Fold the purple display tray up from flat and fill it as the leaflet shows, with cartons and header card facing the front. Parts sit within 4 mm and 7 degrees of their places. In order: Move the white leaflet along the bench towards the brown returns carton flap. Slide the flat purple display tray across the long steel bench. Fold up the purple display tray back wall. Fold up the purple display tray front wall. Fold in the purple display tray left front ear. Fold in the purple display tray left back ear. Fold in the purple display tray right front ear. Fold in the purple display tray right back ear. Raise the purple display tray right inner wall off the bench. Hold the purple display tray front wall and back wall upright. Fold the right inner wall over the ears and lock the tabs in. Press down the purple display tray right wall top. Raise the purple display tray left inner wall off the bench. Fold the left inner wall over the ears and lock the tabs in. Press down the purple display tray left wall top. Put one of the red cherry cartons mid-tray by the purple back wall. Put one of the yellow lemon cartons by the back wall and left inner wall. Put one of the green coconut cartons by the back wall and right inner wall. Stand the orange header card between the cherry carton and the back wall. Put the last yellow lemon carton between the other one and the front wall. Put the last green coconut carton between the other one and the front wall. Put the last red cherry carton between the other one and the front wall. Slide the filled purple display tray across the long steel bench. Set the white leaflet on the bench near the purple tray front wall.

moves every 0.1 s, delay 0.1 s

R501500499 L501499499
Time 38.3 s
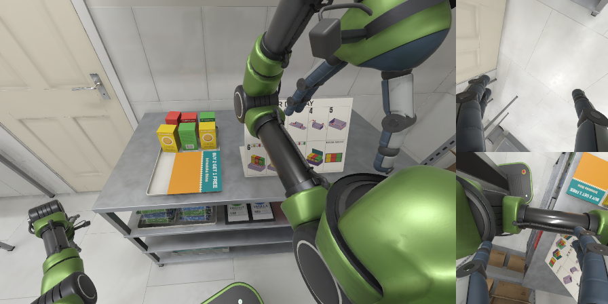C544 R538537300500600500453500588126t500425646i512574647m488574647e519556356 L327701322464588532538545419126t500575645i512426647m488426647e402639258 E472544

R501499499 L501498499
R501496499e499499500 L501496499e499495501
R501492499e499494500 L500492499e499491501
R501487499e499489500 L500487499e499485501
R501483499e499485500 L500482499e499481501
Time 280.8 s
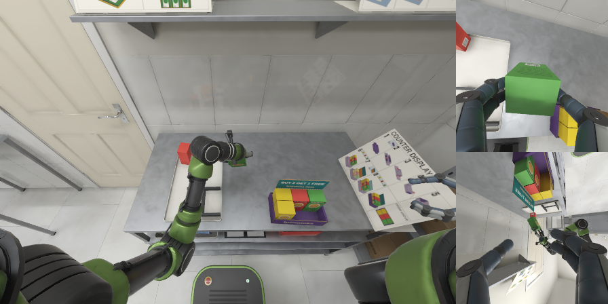C551 R636612303424550542459512410060t500461645i512538647m488538647e608644253 L511641356516585550598481500066t500541645i512458647m488458647e458655271 E500550

L554487448498508494500
L558493450495508495500
L560496452494508496500
L561498453493508496500
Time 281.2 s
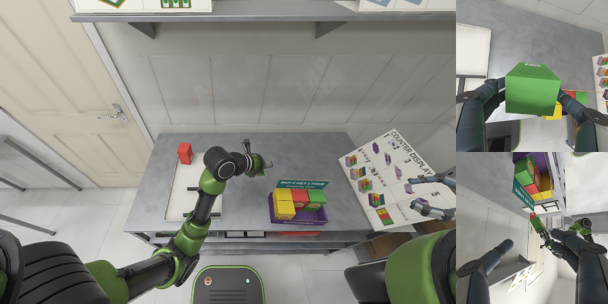C550 R635612304424550542459512410060t500461645i512538647m488538647e608644253 L528636340525584548597475493066t500541645i512458647m488458647e462656266 E500550

L561498454492508497500
L562499455492508498500
L564501457491507500500
L567506464489506502500
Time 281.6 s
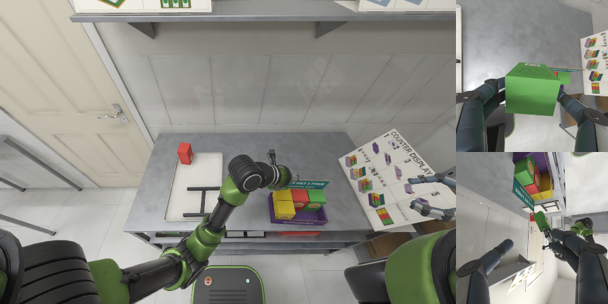C550 R635612304424550542459512410060t500461645i512538647m488538647e608644253 L548635326531587538595471487066t500541645i512458647m488458647e470654266 E500550

L570511474487503505500
L572517485485501508500
L572522495484498512500
L571525502483497515500
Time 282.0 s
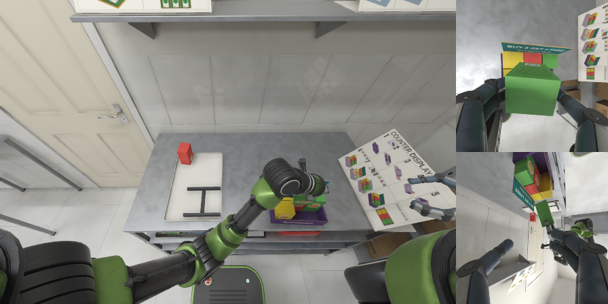C550 R635612304424550542459512410060t500461645i512538647m488538647e608644253 L570639316529593525596474487066t500541645i512458647m488458647e483649268 E500550

L569526505483496518500
L558522505485496518500
L543517503488496516500
L525510501492498511500
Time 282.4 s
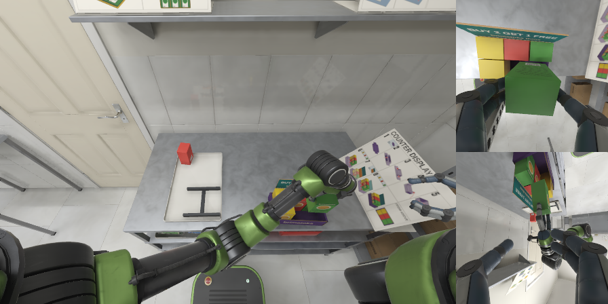C551 R635612304424550542459512410060t500461645i512538647m488538647e607644253 L592648317510599507599491494066t500541645i512458647m488458647e502634275 E500550

L512505500
hold
hold
hold
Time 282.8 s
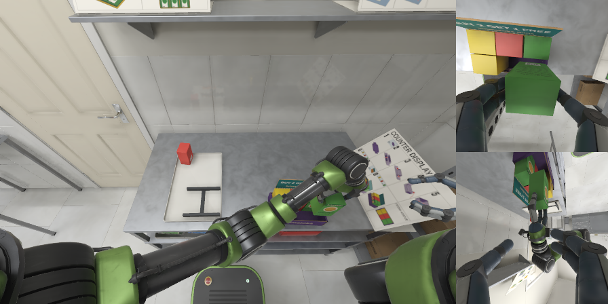C551 R635612303424550542459512410060t500461645i512538647m488538647e607644253 L598651317500600500600500496066t500541645i512458647m488458647e509625278 E500550

hold
L500506500500499500500
L500515500
L499525501499499500500
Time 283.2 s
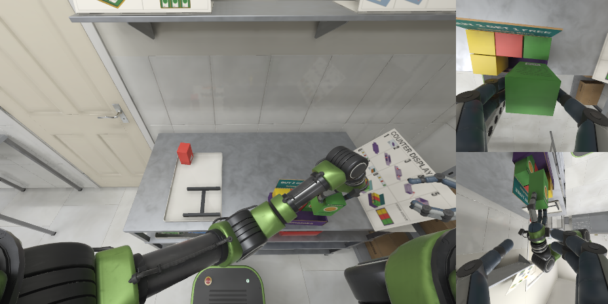C551 R635612304424550542459512410060t500461645i512538647m488538647e607644253 L599651317500600500600500496066t500541645i512458647m488458647e509625278 E500550

L499532502
L498535503
L498535503
L499531502
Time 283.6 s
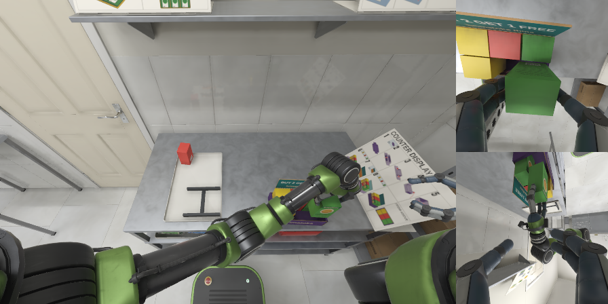C551 R635612304424550542459512410060t500461645i512538647m488538647e607644253 L599660318500600499600500497066t500541645i512458647m488458647e508626278 E500550

L499529501
L499533499
L499540499
L502540498
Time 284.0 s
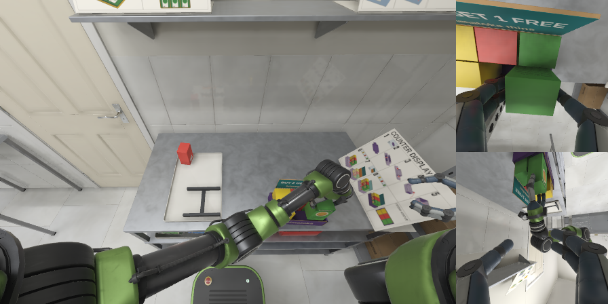C551 R635612304424550542459512410060t500461645i512538647m488538647e607644253 L599671319500600499600500497066t500541645i512458647m488458647e507628278 E500550

L505533498
L505522498
L503513498
L500506498
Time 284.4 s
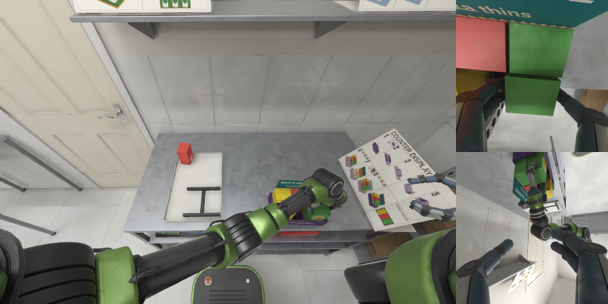C551 R635612304424550542459512410060t500461645i512538647m488538647e607644253 L600682319500600499600500497066t500541645i512458647m488458647e507628277 E500550

hold
hold
Lt500488499i500511499m500510499
Lt500496500i500504500m500503500
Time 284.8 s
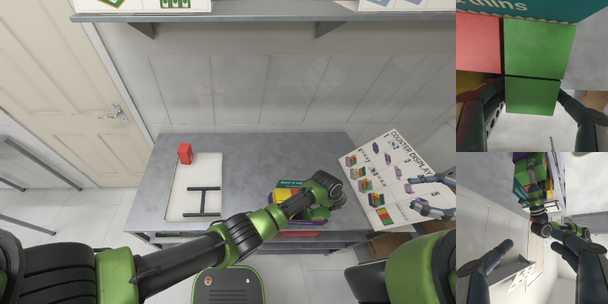C550 R635612304424550542459512410060t500461645i512538647m488538647e607644253 L601684319500600499600500497066t500541645i512458647m488458647e507628277 E500550

Lt500501500i500499500m500499500
Lt500502500i500498500m500498500
Lt500503500i500497500m500497500
Lt500504500i500496500m500496500
Lt500508500i500494500m500494500
Lt500506500i500496500m500496500
hold
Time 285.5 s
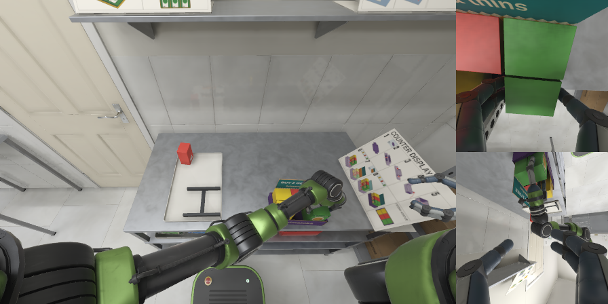C551 R635612304424550542459512410060t500461645i512538647m488538647e607644253 L601684319500600499600500497077t500547645i512453647m488453647e507628277 E500550

hold
L499496499
L498480498501500499500
L496463494502501497500
L489453482505505492500
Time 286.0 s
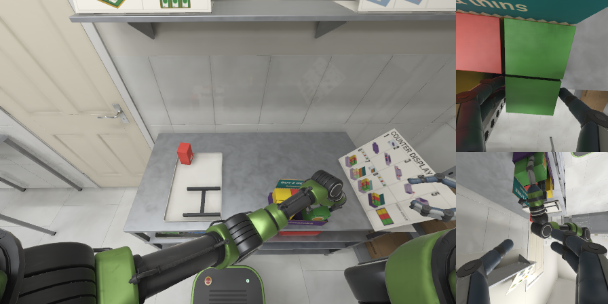C551 R635612304424550542459512410060t500461645i512538647m488538647e607644253 L601683319500600500600500497083t500551645i512451647m488451647e507628277 E500550

L480454468509510487500
L464461463513514484500
L449468465515515484500
L436477482514513487500
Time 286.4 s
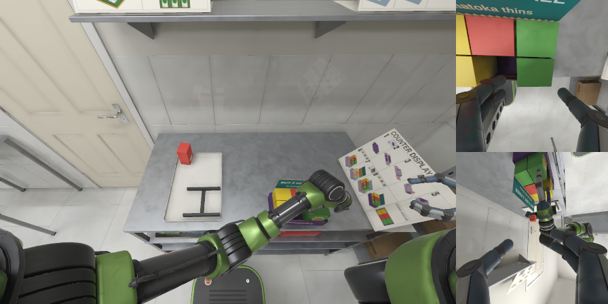C551 R635612303424550542459512410060t500461645i512538647m488538647e607644253 L596669312512599507599489488083t500551645i512451647m488451647e498639271 E500550

L429486503512508491500
L427493520510504495500
L428498531509501497500
L429500534508500499500
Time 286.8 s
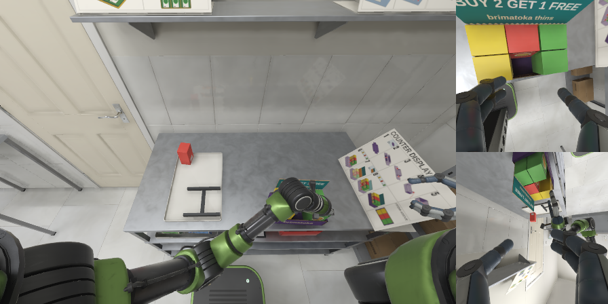C550 R635612304424550542459512410060t500461645i512538647m488538647e608644253 L577663310526595519595480475083t500551645i512451647m488451647e479652264 E500550

L429500535508498500500
L429500535508497501500
L428500536507497501500
L429500536507496502500
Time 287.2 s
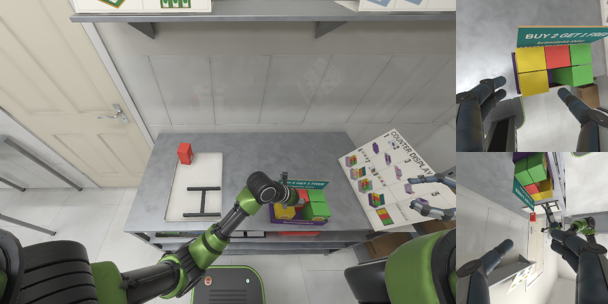C550 R635612304424550542459512410060t500461645i512538647m488538647e607644253 L554663321527592528595480474083t500551645i512451647m488451647e465657260 E500550

L429500536507496502500
L430500536507495503500
L429500536506495503500
L430500536506494503500
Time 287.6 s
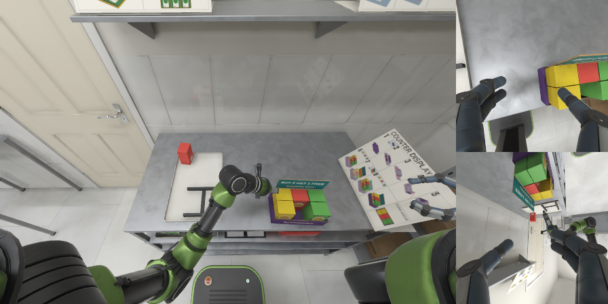C550 R635612304424550542459512410060t500461645i512538647m488538647e608644253 L532663333524590536596484477083t500551645i512451647m488451647e456659258 E500550

L429500535505494503500
L430500536505494503500
L430500537505494504500
L432502539504495504500
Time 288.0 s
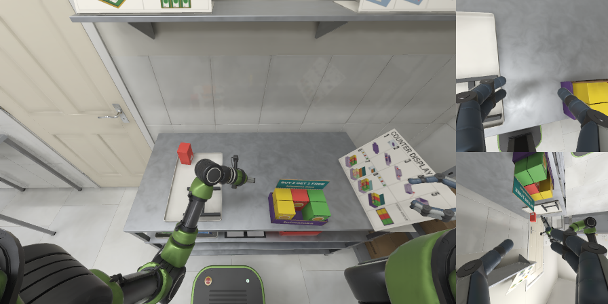C550 R636612304424550542459512410060t500461645i512538647m488538647e608644253 L510663345519589542598487482083t500551645i512451647m488451647e451659256 E500550

L434503542503495504500
L436504546502496504500
L438505549
L440505551501498503500
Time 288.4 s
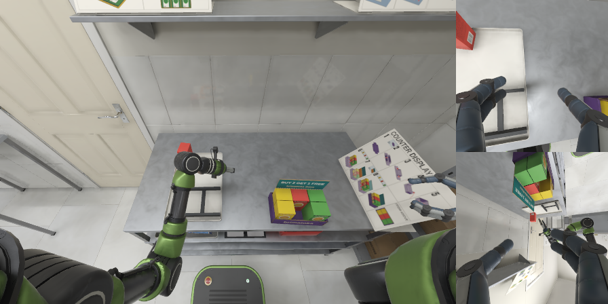C550 R636612304424550542459512410060t500461645i512538647m488538647e608644253 L489664358514588546599492486083t500551645i512451647m488451647e449659261 E500550

L441506551499499502500
L441506552498500502500
L440506552497501501500
L440506553496502500500
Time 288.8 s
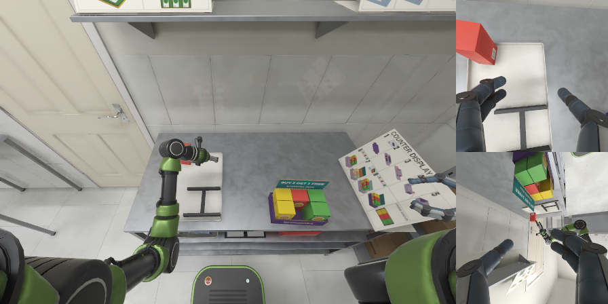C551 R636612304424550542459512410060t500461645i512538647m488538647e608644253 L470666374511588546599494488083t500551645i512451647m488451647e445656273 E500550

L440506553494502499500
L440506552491503498500
L440506552489503496500
L447505545487503495500
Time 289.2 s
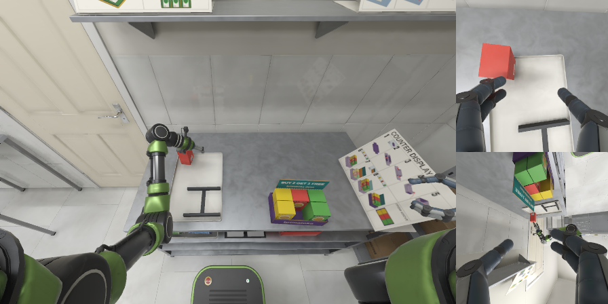C551 R636612303424550542459512410060t500461645i512538647m488538647e608644252 L452669391513591540599492486083t500551645i512451647m488451647e438647291 E500550

L458504535487503495500
L472502521490502496500
L484501510493501498500
hold
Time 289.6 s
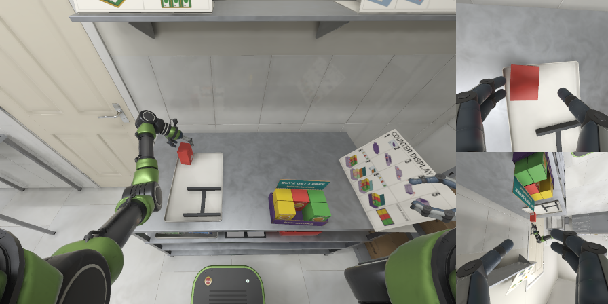C551 R636612303424550542459512410060t500461645i512538647m488538647e608644252 L438670403519595526597485484083t500551645i512451647m488451647e429632308 E500550

L497499500
L499499500500500500500
hold
L499500499
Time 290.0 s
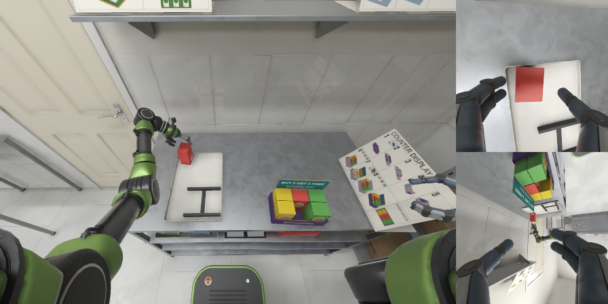C551 R636612303424550542459512410060t500461645i512538647m488538647e608644252 L436670405520595523597483484083t500551645i512451647m488451647e428629311 E500550

hold
Lt500494500i500505500m500505500
hold
Li500505500
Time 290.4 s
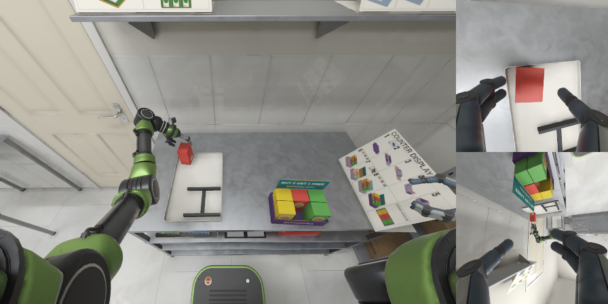C551 R636612303424550542459512410060t500461645i512538647m488538647e608644252 L436671405520595523597483484081t500550645i512451647m488451647e428629311 E500550

Lt500497500i500502500
L500503499t500499500
L501514500t500496500i500502500m500502500
L501524501t500500501i500501500
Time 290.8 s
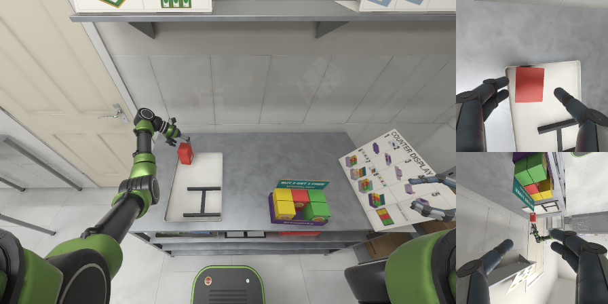C551 R636612303424550542459512410060t500461645i512538647m488538647e608644252 L436671405520595523597483484072t500544645i512456647m488455647e428629311 E500550

L501528501i500501500
L500524500t500501500
L500516499
L500509499
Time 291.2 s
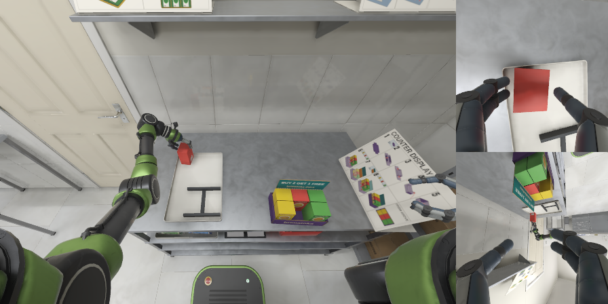C551 R636612303424550542459512410060t500461645i512538647m488538647e608644252 L436679405520595523597483484070t500544646i512457647m488457647e428628311 E500550

hold
L499501499
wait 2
Lt500498500i500502500m500502500
Lt500495500i500505500m500505500
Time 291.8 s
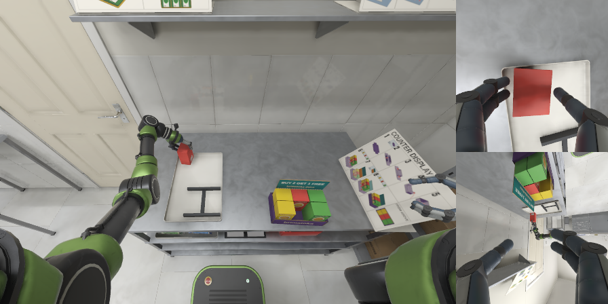C551 R636612303424550542459512410060t500461645i512538647m488538647e608644252 L436681405520595523597483484070t500544645i512457647m488457647e428628311 E500550

Lt500495500
Lt500495500i500505500m500505500
Lt500495500i500505500m500505500
Lt500495500i500505500m500505500
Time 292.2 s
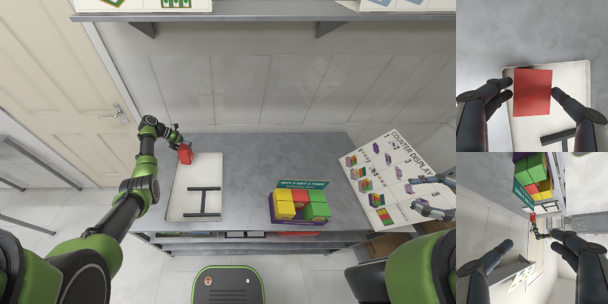C551 R636612303424550542459512410060t500461645i512538647m488538647e608644252 L436681405520595523597483484060t500538645i512462647m488462647e428628311 E500550

Lt500501500i500505500m500505500
Lt500498500i500501500m500502500
Lt500491499i500505499m500505499
Lt500484497i500509498m500509498
Lt500483496i500512498m500512498
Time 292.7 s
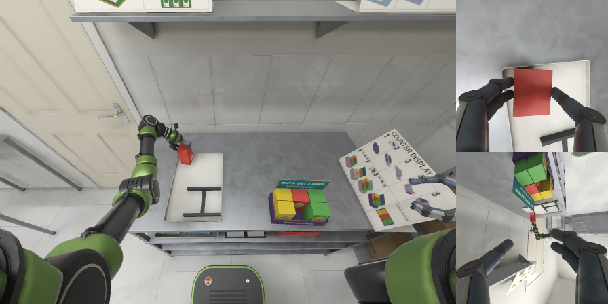C551 R636612303424550542459512410060t500461645i512538647m488538647e608644252 L436681405520595523597483484055t500536646i512464647m488464647e428628311 E500550

L500488498t500483496i500513498m500513498
L500473498501501500500t500485497m500514498
L504463493509504504500i500514498
L509460486520508509500
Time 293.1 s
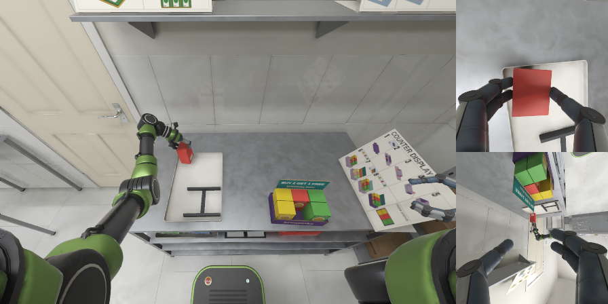C551 R636612303424550542459512410060t500461645i512538647m488538647e608644252 L437677405520595523597484483053t500534645i512464647m488464647e429629311 E500550

L517464476530513514500
L523467467537517518500
L528469459540521522500
L532469454540524525500
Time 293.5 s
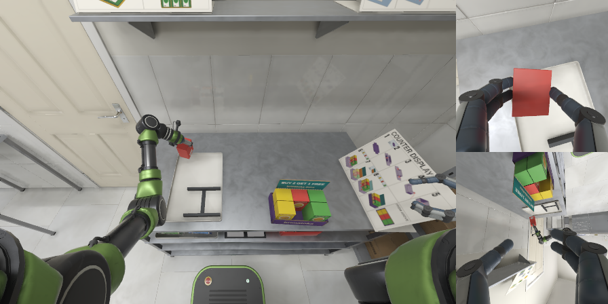C551 R636612303424550542459512410060t500461645i512538647m488538647e608644252 L442666399511586550595506468053t500535645i512464647m488464647e434641298 E500550

L534469451539527527500
L536468449537528528500
L537467447535530529500
L538467446533531531500
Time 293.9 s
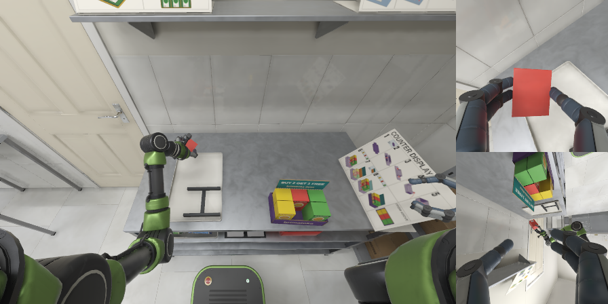C551 R636612303424550542459512410060t500461645i512538647m488538647e608644252 L452656385508560579575549455053t500535645i512465647m488464647e441654276 E500550

L539467446530532532500
L541470447528533533500
L545474449526534533500
L549480451524536533500
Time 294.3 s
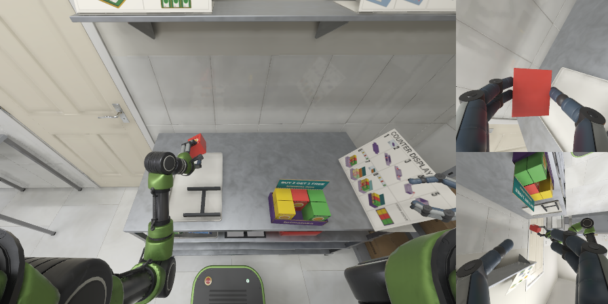C550 R636612304424550542459512410060t500461645i512538647m488538647e608644253 L466645369521537590535584458053t500535645i512465647m488465647e445660257 E500550

L553486454522537534500
L556491457520539534500
L558495460518539534500
L559498461517540533500
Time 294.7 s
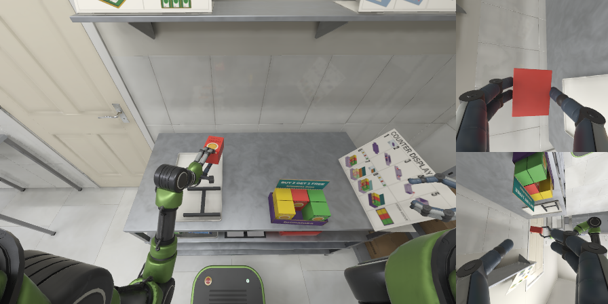C550 R636612304424550542459512410060t500461645i512538647m488538647e608644253 L484641355545528584486596475053t500535645i512465647m488465647e446661246 E500550

L560498462517540533500
L560499462518540533500
L560498463518540533500
L560498463519540532500
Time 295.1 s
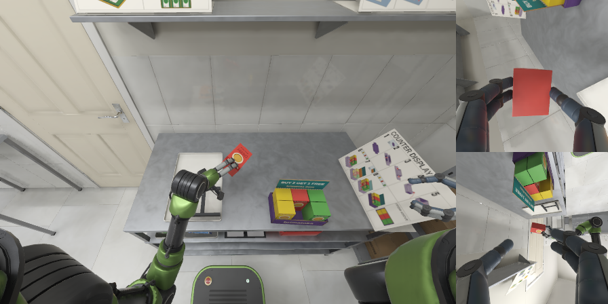C550 R636612304424550542459512410060t500461645i512538647m488538647e608644253 L503641343567536565447585508053t500535645i512465647m488465647e446661245 E500550

L561498465518540532500
L563499467518540533500
L565499470518539534500
L567501474518538535500
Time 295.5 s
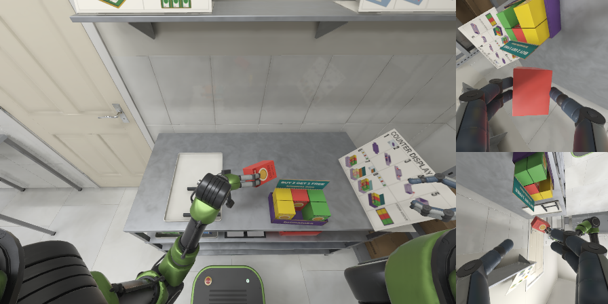C550 R636612304424550542459512410060t500461645i512538647m488538647e608644253 L524641332575552542433557549053t500535645i512465647m488465647e451660250 E500550

L569502478516537536500
L571504482515536538500
L572504484513534540500
L571505485512532542500
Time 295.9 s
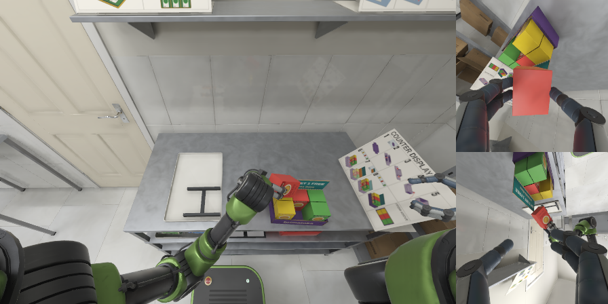C550 R635612304424550542459512410060t500461645i512538647m488538647e608644253 L546643325562575524445519581053t500535645i512465647m488465647e466657259 E500550

L569505486510530544500
L566505486508529545500
L562505487506527546500
L556505487504525546500
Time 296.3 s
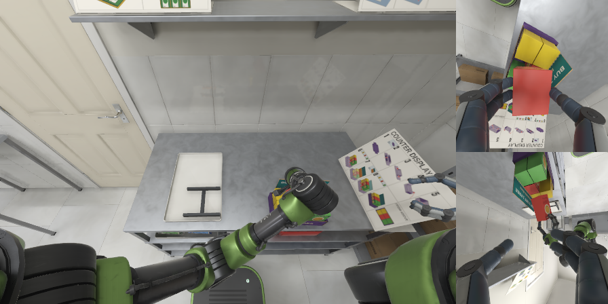C550 R635612304424550542459512410060t500461645i512538647m488538647e607644253 L567646321526595518473490596053t500535645i512465647m488465647e490646264 E500550

L547504489502521543500
L534503490500516537500
L521501493500511527500
L510500495500506516500
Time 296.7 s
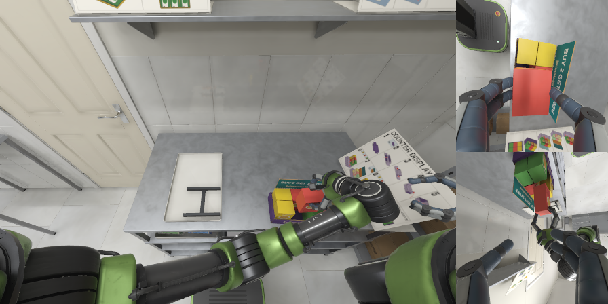C550 R635612304424550542459512410060t500461645i512538647m488538647e607644253 L581648318484597518502482598053t500535645i512465647m488465647e510630265 E500550

L503499497500503507500
L500499498
hold
hold
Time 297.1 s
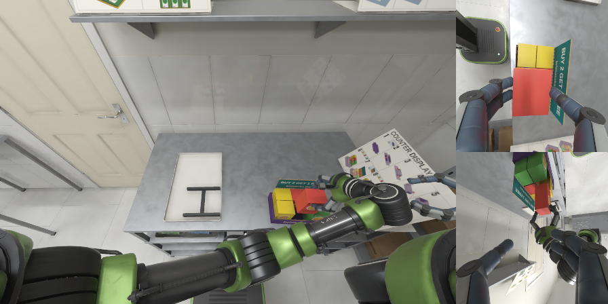C550 R635612304424550542459512410060t500461645i512538647m488538647e607644253 L583648317475595518508483598053t500535645i512465647m488465647e516624265 E500550

hold
L506501499500500508500
L511504498500500514500
L511508497500500514500
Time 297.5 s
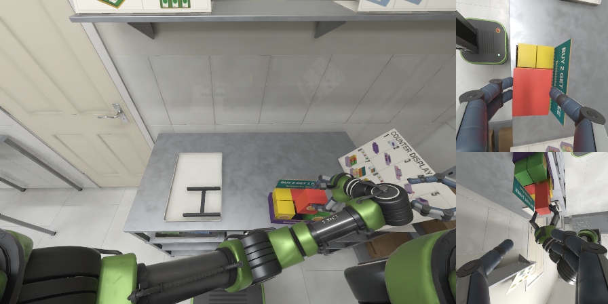C550 R635612304424550542459512410060t500461645i512538647m488538647e607644253 L583648317472594518508483598053t500535645i512465647m488465647e517623265 E500550

L507512497
L505511498
L504506499
L504501499
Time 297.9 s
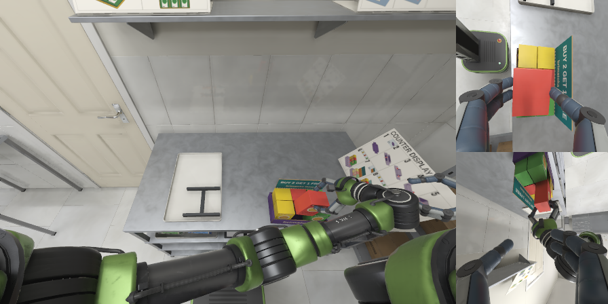C550 R635612304424550542459512410060t500461645i512538647m488538647e607644253 L586652317462591518510484598053t500535645i512465647m488465647e522615265 E500550

L502500499500500498500
L497502499500500495500
L492504499500500492500
L487508499500500490500
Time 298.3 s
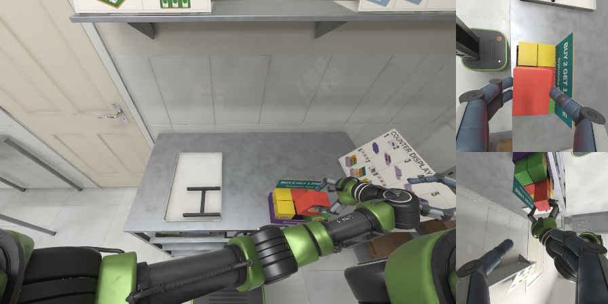C550 R635612304424550542459512410060t500461645i512538647m488538647e607644253 L587652317465592518510484598053t500535645i512465647m488465647e523614265 E500550

L485510499500500490500
L486513501500500492500
L489514502499500494500
hold
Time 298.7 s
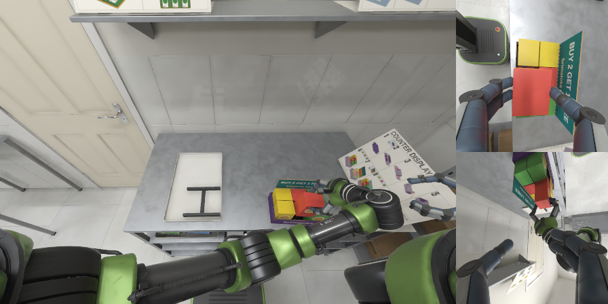C550 R635612304424550542459512410060t500461645i512538647m488538647e607644253 L584656317475595518508483598053t500535645i512465647m488465647e516624265 E500550

L497505500
hold
hold
L498499499
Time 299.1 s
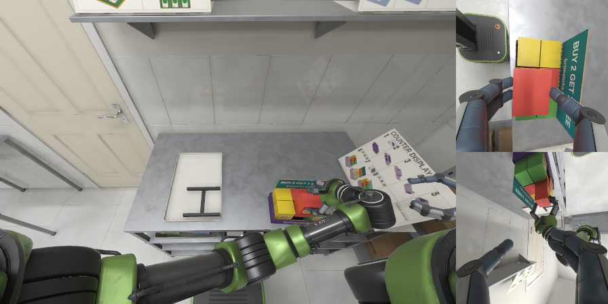C550 R635612304424550542459512410060t500461645i512538647m488538647e607644253 L583659318476596517508484598053t500535645i512465647m488465647e514626265 E500550

hold
L498504500
L499514501
L499523502
L499526501
